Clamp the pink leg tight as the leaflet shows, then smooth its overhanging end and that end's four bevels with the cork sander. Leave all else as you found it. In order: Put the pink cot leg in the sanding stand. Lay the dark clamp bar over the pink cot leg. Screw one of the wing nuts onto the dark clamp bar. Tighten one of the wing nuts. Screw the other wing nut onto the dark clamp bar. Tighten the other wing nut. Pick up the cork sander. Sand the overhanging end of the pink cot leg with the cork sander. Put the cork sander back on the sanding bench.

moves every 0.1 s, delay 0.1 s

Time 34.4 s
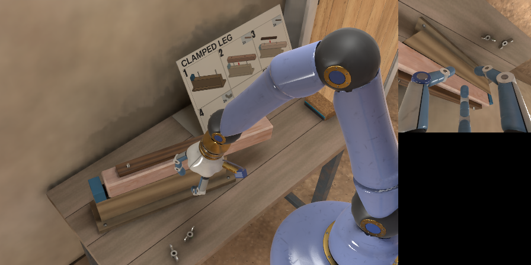C549 R495746421471595515437493422043t500471646i526515647m475515647e556620392

R498518485511457492500
R498518486510459492500
R498518487508461492500
R498519487507460491500
R498520486506459490500
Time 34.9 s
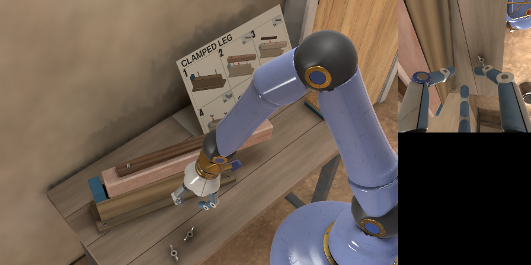C549 R494756414476596511512514402043t500471646i526515647m475515647e548625396

R498521486504458488500e484516517
R498523487502459487500
R497524488500462487500
R497525490498466488500
R498524492497475491500
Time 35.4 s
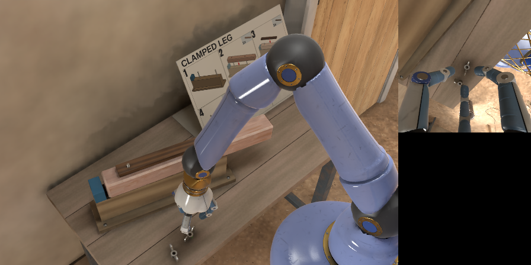C549 R493769406495600502578505437043t500471646i526515647m475515647e539637408

R499520495498485495500
R500515498499492498500
R500511499
R500505500500500500500
hold
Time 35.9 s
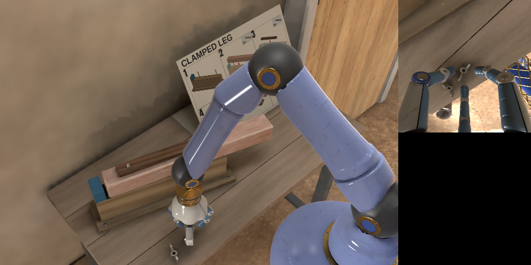C549 R493777405500600500586500450043t500471646i526515647m475515647e534644412

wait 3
R500501500
R500504500
R499505500500499500500
R499505500
R499505501500499500500
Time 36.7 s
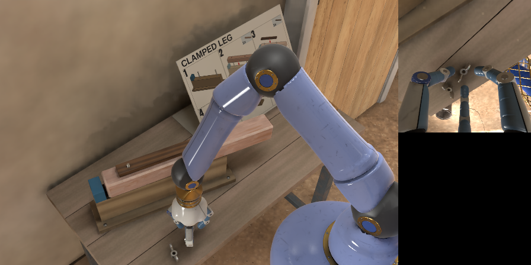C549 R493779405500600500587500450043t500471646i526515647m475515647e533646412

R500505501
R500506500
R500506500
R500505500
R500505500
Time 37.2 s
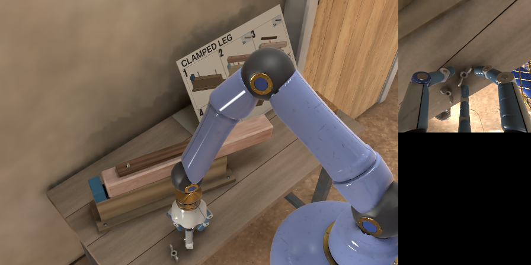C549 R493782405500600500587500451043t500471646i526515647m475515647e531648412

R500505500
R500504500
R500503500
R500503500
R500500500
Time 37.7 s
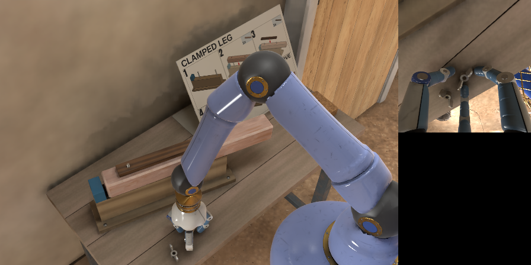C549 R492784405500600500587500451043t500471646i526515646m475515646e530649412

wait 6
Rt500505500i495497500m505497500
Rt500511500i490494500m510494500
Rt500511500i490494500m510494500
Rt500511500i490494500m510494500
Rt500502499i496498498m504498498
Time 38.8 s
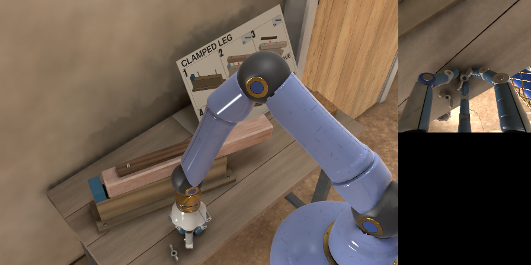C549 R492784405500600500587500451022t500481646i517510647m483510647e530649412

Rt500506498i492495496m509495496
Rt500506497
R501499500
Ri495497498
hold
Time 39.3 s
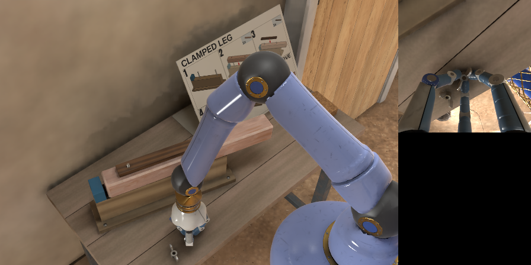C549 R493784405500600500587500451013t500484646i512507645m489507645e530649412

hold
R500496500
R499490500
R497479502501502503500
R494468504502505506500
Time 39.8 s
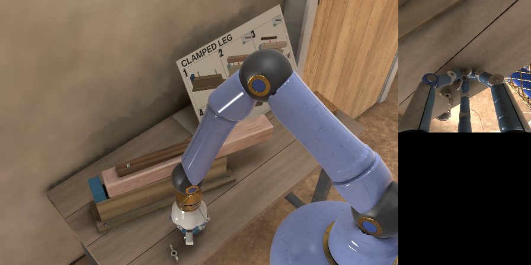C549 R492781405499600500587501450013t500484646i512508645m489507645e533645411

R491460506503510509500
R486455510503514512500
R481453513503517514500
R478452515502520514500
R473451518499523512500
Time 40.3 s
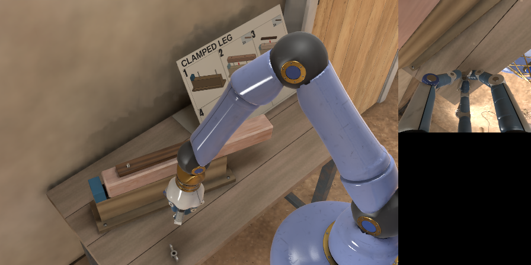C549 R484757411479597508570521432013t500484646i512508645m489507645e546629402

R469451520496525510500
R467455522494527506500i496496498m504495498
R465460523492528501500
R463468524489529494500
R463477523487529488500
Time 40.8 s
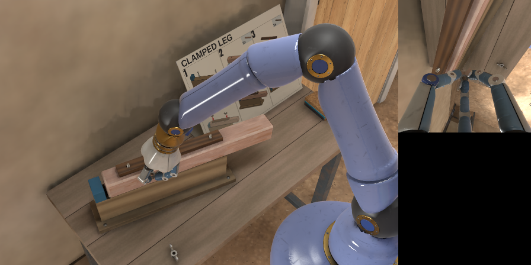C549 R466733422475596511525518405013t500484646i512507645m488507646e548629404

R468489520489525485500
R475500515492519485500
R486506509495511490500
R494508504498505495500
hold
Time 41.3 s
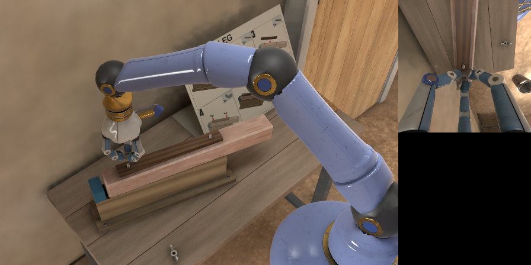C549 R454730430500600500491500400013t500484646i512507645m488507646e530647409

R500502500
hold
hold
hold
R500502500
R500505500
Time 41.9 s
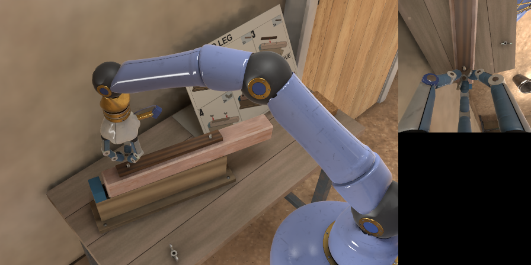C549 R454731430500600500491500400013t500484646i512507645m488507646e530647409

R501506500500500501500i497495498m505496497
R501505500
R501504500
R501505500
R501506500500500501500
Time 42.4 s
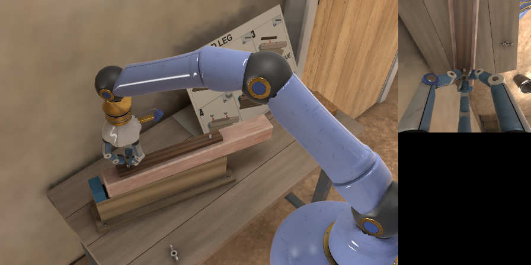C549 R454734430499600500491500400013t500484646i512507645m489507645e530647410

R500505500
R499505499
R498505499
R498504499
R499503500
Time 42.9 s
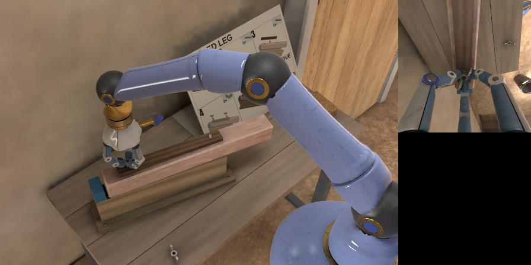C549 R454737430499600500491500400013t500484646i512507645m489507645e529648410

R500503500
R499502500
R499502500i495496497m503496497
R500500500
hold
hold
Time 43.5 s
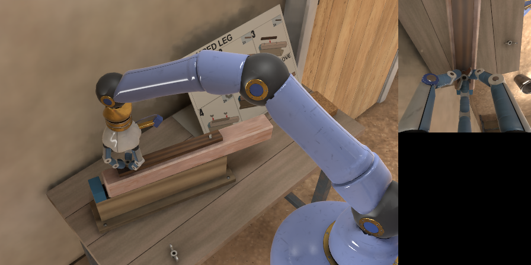C549 R454738430499600500491500400013t500484646i513507645m489507645e529648410

hold
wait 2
R500499501500522500500
R500500501500544500500
R500500501500551500500
R499499501500552500500m502494498
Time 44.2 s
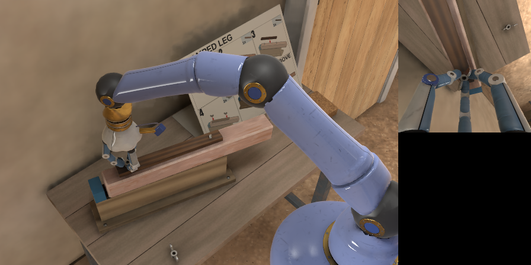C549 R453738430499600501443500418013t500484646i513506645m489507645e528648407

R499500501500552499500
R500500501500552499500
R500500501500552500500
R500500501500552500500
R500499501500552500500
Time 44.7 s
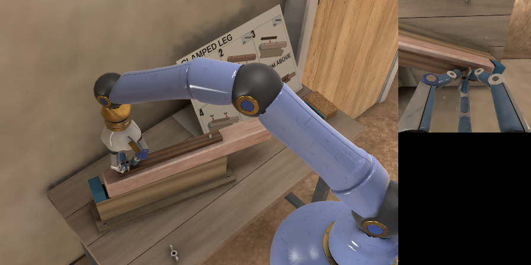C549 R453738430500600501400500502013t500484646i513506645m489507645e525648401

R500500501500552500500
R500500501500551500500i495498497
R500500501500552499500
R500500501500552499500
R500499501501548500500
